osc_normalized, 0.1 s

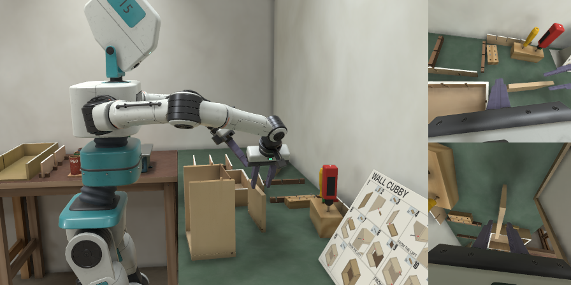R 548 -148 157, -4 57 -82, -100 -7 0, 40. L 530 45 181, 59 -18 -79, 7 -96 28, 0. Base. Camera 283 -1511 577, 8 98 -20, 100 -8 -2

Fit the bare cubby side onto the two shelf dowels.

[-0.002, 0.030, -0.053, 0.000, 0.000, 0.000, 0.38, 0.000, 0.000, 0.000, 0.000, 0.000, 0.000, 1.00, 0.000, 0.000, 0.000]
